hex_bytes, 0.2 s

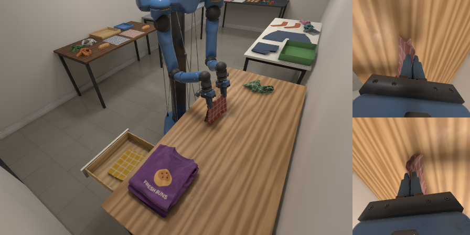R 213 829 994, 22 96 -20, -67 29 68, 7. L 335 831 1117, 20 96 -22, 67 -29 -68, 7. Base. Camera 1798, -3 68 73, 100 4 0

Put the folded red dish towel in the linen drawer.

7D68747AE85E8318FCEAA8258387E57B97B78F6ED7800800800
